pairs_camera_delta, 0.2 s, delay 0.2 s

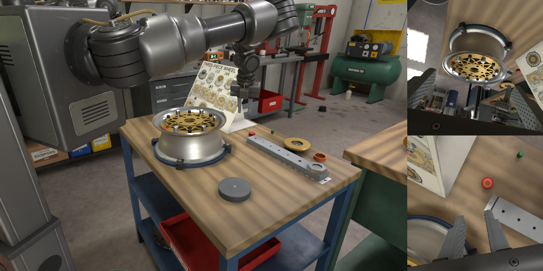R 169 -106 1009, 7 78 62, 96 12 -25, 28. L -268 -305 1043, 45 89 -9, 72 -30 62, 110. Base. Camera 477, -1 -90 -43

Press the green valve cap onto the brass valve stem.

R: position x=+90 y=+31 z=+57 rotation rx=+4.3 ry=+18.2 rz=+6.2 | L: position x=+0 y=+0 z=+0 | base forward=+0 left=+0 turn_left=+0.0
